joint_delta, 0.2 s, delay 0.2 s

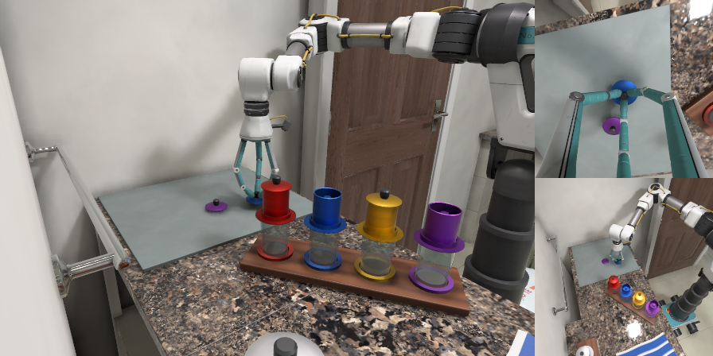R joints 101 73 -116 115 85 -75 -7, 481 -415 957, 0 0 -100, 66 75 0, 11, tips 0 -11 199, 11 7 199, -10 6 199. Torso joints 448. Base. Camera 942 273 1310, -55 -76 -35, -81 58 1

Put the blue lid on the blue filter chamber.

R557451545543562427579489t500510496i487492494m513492494 T501 B500500500
